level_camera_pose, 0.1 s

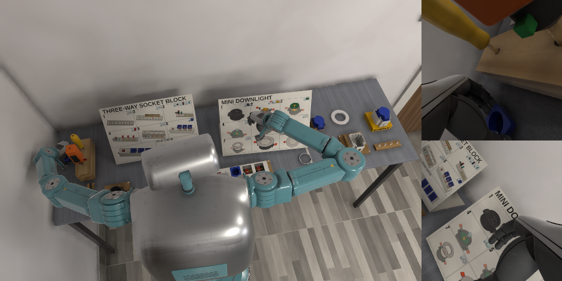R 141 1264 769, 0 100 0, -45 0 89, 67, tips 15 6 124, 21 88 125, 4 88 125. L -777 1474 772, -23 97 6, -25 0 -97, 49, tips 15 -12 125, 21 -77 125, 4 -75 125. Base. Camera 1498, -4 87 49, 100 4 0
R535816442500600500455500589067t500500500i500500500m500500500 L306868443477597506475500403049t500500500i500500500m500500500 B500500500

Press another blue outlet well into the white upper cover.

L306868443477597506475500403031t501486498i500508499m500503499
